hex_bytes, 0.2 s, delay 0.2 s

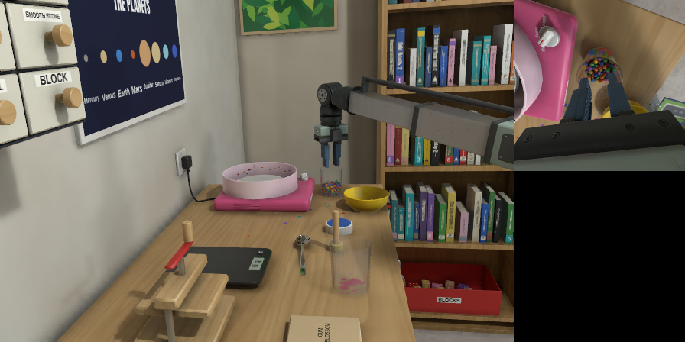R 214 384 1460, -1 100 2, 96 1 28, 27. Camera 491, -2 26 96, 100 6 0

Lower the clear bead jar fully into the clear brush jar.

7FF7FF86B8037F5800B78
